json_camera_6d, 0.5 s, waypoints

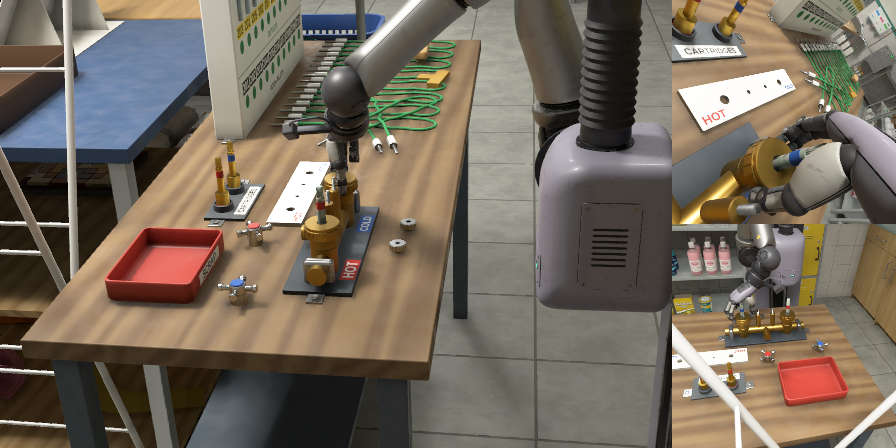R 8 -69 1519, 6 89 44, -5 -44 90, 47, tips 13 9 104, 20 68 105, 5 68 105, -8 35 48. Base. Camera 1495, -6 -89 -44
{"arm": {"position": [0.008, -0.069, 1.519], "rotation": [-0.997, 0.077, -0.019, -0.051, -0.440, 0.896], "gripper": 0.047, "thumb": [0.013, 0.009, 0.104], "index": [0.020, 0.068, 0.105], "middle": [0.005, 0.068, 0.105], "ring": [-0.008, 0.035, 0.048]}, "base": [0.000, 0.000, 0.000]}

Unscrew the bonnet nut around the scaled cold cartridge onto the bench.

{"arm": {"position": [0.007, -0.068, 1.519], "rotation": [-0.714, 0.347, -0.608, -0.697, -0.279, 0.660], "gripper": 0.032, "thumb": [0.011, 0.027, 0.102], "index": [0.019, 0.060, 0.104], "middle": [0.005, 0.059, 0.103], "ring": [-0.008, 0.036, 0.047]}, "base": [0.000, 0.000, 0.000]}
